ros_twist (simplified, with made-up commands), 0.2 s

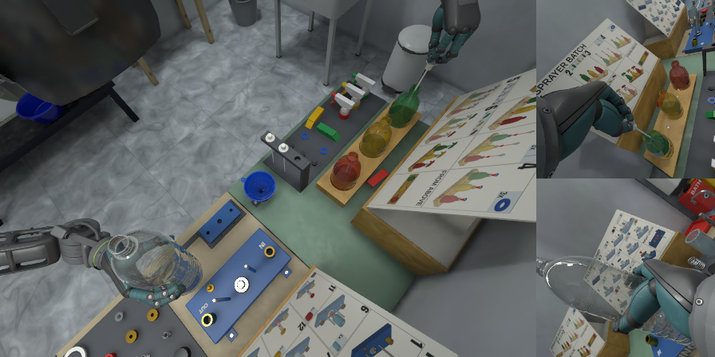R 498 -197 239, 52 85 9, 85 -52 -7, 74, tips 12 3 124, 21 92 125, 4 92 125, -12 94 121. L 604 526 263, 6 -3 -100, -76 64 -7, 2, tips 15 -38 124, 23 -52 125, 6 -58 126, -10 -43 55. Base. Camera 697 -78 710, -34 24 -91, 73 68 -9

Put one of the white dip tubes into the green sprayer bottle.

right_twist: {linear: {x: 0.000, y: 0.000, z: 0.000}, angular: {x: 0.00, y: 0.00, z: 0.00}}
right_gripper: {position: 0.059}
right_thumb: {thumb_x: 0.000, thumb_y: 0.000, thumb_z: 0.000}
right_index: {index_x: 0.000, index_y: 0.000, index_z: 0.000}
right_middle: {middle_x: 0.000, middle_y: 0.000, middle_z: 0.000}
right_ring: {ring_x: 0.000, ring_y: 0.000, ring_z: 0.000}
left_twist: {linear: {x: -0.001, y: 0.000, z: -0.174}, angular: {x: 0.00, y: 0.00, z: 0.00}}
left_gripper: {position: 0.000}
left_thumb: {thumb_x: 0.000, thumb_y: 0.000, thumb_z: 0.000}
left_index: {index_x: 0.000, index_y: 0.000, index_z: 0.000}
left_middle: {middle_x: 0.000, middle_y: 0.000, middle_z: 0.000}
left_ring: {ring_x: 0.000, ring_y: 0.000, ring_z: 0.000}
cmd_vel: {linear: {x: 0.000, y: 0.000}, angular: {z: 0.00}}
